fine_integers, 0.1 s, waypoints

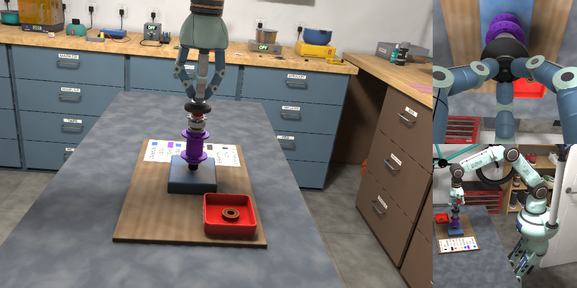R 562 94 1065, -1 0 -100, 92 -39 -1, 13, tips 0 -15 146, 13 7 146, -13 7 146. Base. Camera 606 -622 1271, 0 92 -40, 99 4 9
56174,9430,106534,-26143,-17367,138,1334,0,-1476,14559,1272,748,14570,-1256,722,14565,0,0,0

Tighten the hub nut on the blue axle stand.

56185,9435,106659,-30543,-7566,118,0,0,118,13728,-820,-492,13162,759,-462,13256,22,-12,0
